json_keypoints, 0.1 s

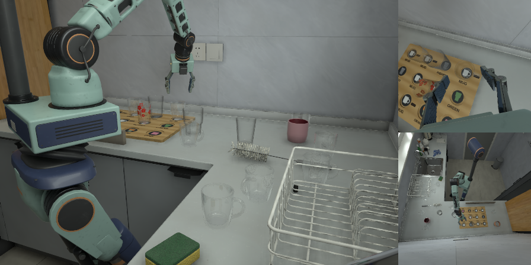R 622 337 167, 24 48 -84, 89 -46 0, 91. Base. Camera -272 -868 447, 61 73 -31, 76 -65 -1
{"arm": {"points": [593.2, 279.3, 268.3, 573.1, 361.8, 167.0, 671.7, 311.2, 166.9]}, "base": [0.0, 0.0, 0.000]}

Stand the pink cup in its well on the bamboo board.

{"arm": {"points": [607.8, 234.8, 270.4, 597.8, 317.5, 167.8, 688.9, 254.5, 167.9]}}
